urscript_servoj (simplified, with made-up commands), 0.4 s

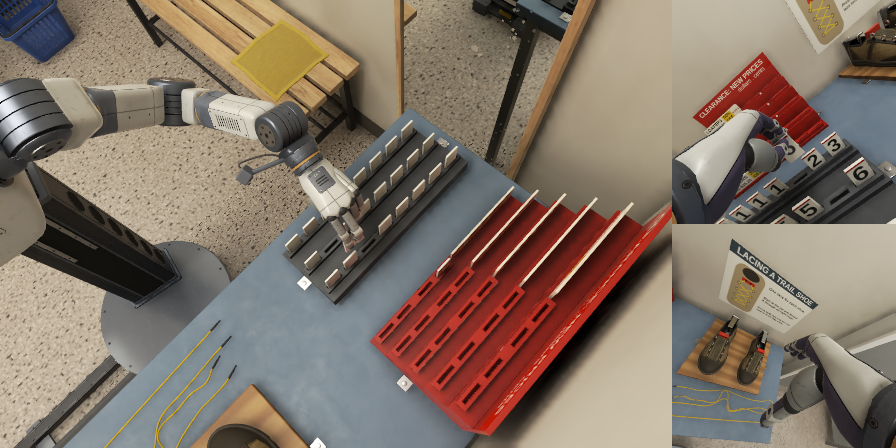R joints 125 18 -83 94 -91 97 -104, 497 6 506, 0 0 -100, 100 0 0, 96, tips 15 -12 123, 21 106 124, 4 106 125, -13 107 122, -28 104 102. L joints -28 30 50 116 68 -54 -25, 394 539 136, 42 2 -91, -90 -4 -42, 0, tips 19 -60 114, 22 -73 128, 3 -69 128, -9 -33 67, -20 -33 62. Torso joints 722. Base. Camera 713 439 990, -37 10 -92, 55 82 -13
right: servoj([2.1808, 0.3172, -1.4434, 1.6453, -1.5954, 1.6888, -1.8170])
right: rq_move(0)
right: set_thumb([0.015, -0.012, 0.123])
right: set_index([0.021, 0.106, 0.124])
right: set_middle([0.004, 0.106, 0.125])
right: set_ring([-0.013, 0.107, 0.122])
right: set_little([-0.028, 0.104, 0.102])
left: servoj([-0.4938, 0.5272, 0.8791, 2.0206, 1.1872, -0.9364, -0.4417])
left: rq_move(255)
left: set_thumb([0.019, -0.060, 0.114])
left: set_index([0.022, -0.073, 0.128])
left: set_middle([0.003, -0.069, 0.128])
left: set_ring([-0.009, -0.033, 0.067])
left: set_little([-0.020, -0.033, 0.062])
set_torso([0.722])
set_base([0.000, 0.000, 0.0000])

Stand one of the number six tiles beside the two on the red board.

left: servoj([-0.2628, 0.6873, 0.6855, 1.7092, 1.1801, -0.8617, -0.4927])
left: set_thumb([0.019, -0.064, 0.112])
left: set_index([0.022, -0.070, 0.127])
left: set_middle([0.003, -0.067, 0.127])
left: set_ring([-0.010, -0.033, 0.067])
left: set_little([-0.019, -0.034, 0.063])
set_base([0.000, 0.000, 0.0003])
